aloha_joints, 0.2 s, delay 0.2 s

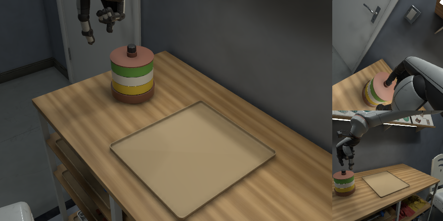R joints -60 36 72 -39 47 30, 485 648 1007, 3 -1 -100, 84 55 2, 41, tips 21 23 176, 22 109 178, 9 61 105, -14 57 94, -31 56 84. Torso joints 501. Camera 225 -346 1499, 35 71 -61, 91 -42 3
[-1.052, 0.622, 1.259, -0.684, 0.828, 0.520, 0.30, 0.021, 0.023, 0.176, 0.022, 0.109, 0.178, 0.009, 0.061, 0.105, -0.014, 0.057, 0.094, -0.031, 0.056, 0.084, 0.501]

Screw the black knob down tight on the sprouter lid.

done
